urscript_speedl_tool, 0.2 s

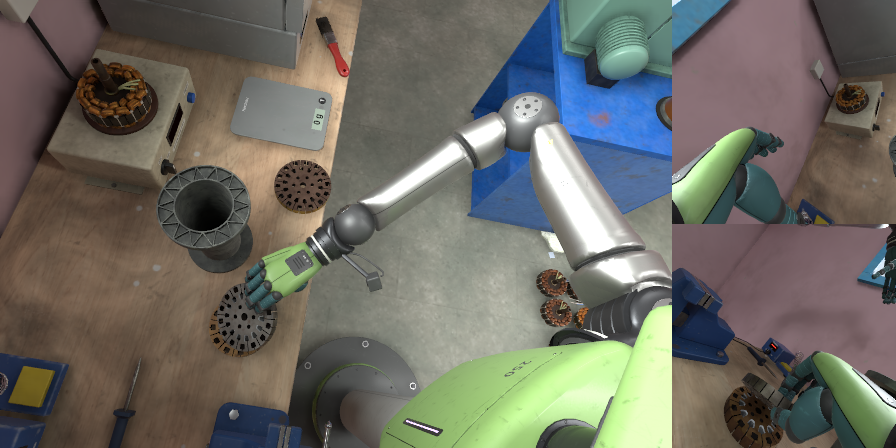R -38 742 121, -49 79 -35, -64 -61 -47, 11, tips 15 31 124, 18 58 124, 4 58 125, -13 54 122, -28 56 109. L -318 344 101, 0 100 0, 70 0 -71, 96, tips 15 12 123, 21 -106 124, 4 -106 125, -13 -107 122, -28 -104 102. Camera 823, 12 93 36, 99 -13 0

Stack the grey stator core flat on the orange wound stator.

speedl(in_tool([0.001, -0.055, 0.024, 0.00, 0.00, 0.00]), a=5) # right
rq_move(255) # right
set_thumb([-0.006, -0.118, 0.055]) # right
set_index([-0.013, 0.060, 0.022]) # right
set_middle([-0.001, 0.018, 0.006]) # right
set_ring([0.000, 0.000, 0.000]) # right
set_little([0.000, 0.000, 0.000]) # right
speedl(in_tool([0.000, 0.000, 0.000, 0.00, 0.00, 0.00]), a=5) # left
rq_move(0) # left
set_thumb([0.000, 0.000, 0.000]) # left
set_index([0.000, 0.000, 0.000]) # left
set_middle([0.000, 0.000, 0.000]) # left
set_ring([0.000, 0.000, 0.000]) # left
set_little([0.000, 0.000, 0.000]) # left
